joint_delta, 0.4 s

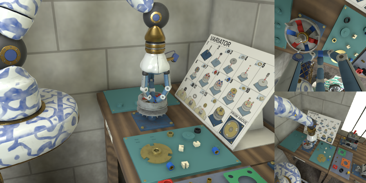R joints -28 28 -36 115 23 44 76, 468 -9 926, 0 -1 -100, -12 -99 1, 9, tips 0 -14 146, 13 8 147, -8 5 146. Torso joints 544. Base. Camera 205 -702 1265, 26 88 -40, 96 -29 0

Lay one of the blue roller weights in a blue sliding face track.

R442469515510470507514491t500509496i489492494m509495494 B500500500
